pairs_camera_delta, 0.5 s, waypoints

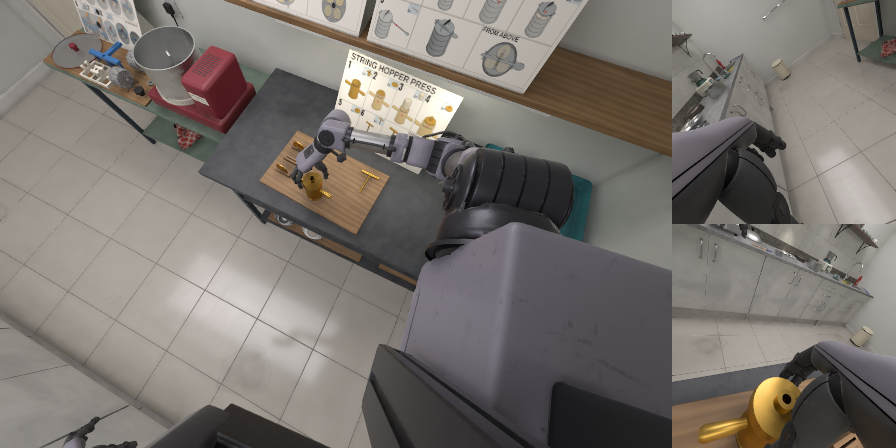R -82 -154 872, 7 44 89, -95 29 -7, 78, tips 15 0 124, 25 93 126, 5 94 125, -11 40 66, -27 38 59. L -552 519 608, 0 31 95, 94 33 -11, 96, tips 15 12 123, 26 -105 124, 5 -106 125, -16 -106 122, -40 -102 103. Base. Camera 892, 0 -31 -95

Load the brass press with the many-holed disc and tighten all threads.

R: position x=-3 y=+0 z=-4 rotation rx=-1.4 ry=-17.1 rz=-53.0 grip=+1 thumb thumb_x=+0 thumb_y=+0 thumb_z=+0 index index_x=+0 index_y=+0 index_z=+0 middle middle_x=+0 middle_y=+0 middle_z=+0 ring ring_x=+0 ring_y=+0 ring_z=+0 little little_x=+0 little_y=+0 little_z=+0 | L: position x=+0 y=+0 z=+0 rotation rx=+0.1 ry=+0.0 rz=+0.0 | base forward=+0 left=+0 turn_left=+0.0
